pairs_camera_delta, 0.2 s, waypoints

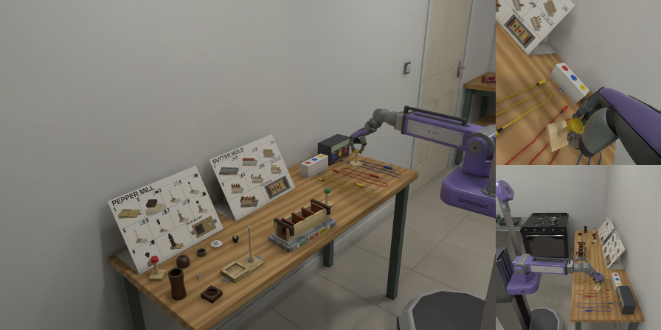R 570 -76 2228, 6 91 40, -84 -18 52, 20, tips 14 30 122, 21 66 123, 3 63 123, -8 31 78, -18 32 71. Base. Camera 1865, -5 -91 -40

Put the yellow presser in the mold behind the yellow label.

position x=-30 y=+10 z=-33 rotation rx=+0.2 ry=+4.1 rz=+1.8 grip=-15 thumb thumb_x=+1 thumb_y=+13 thumb_z=-4 index index_x=+0 index_y=-9 index_z=-2 middle middle_x=+1 middle_y=-4 middle_z=-2 ring ring_x=+0 ring_y=+0 ring_z=+0 little little_x=+0 little_y=+0 little_z=+0 | base forward=+0 left=+0 turn_left=+0.0
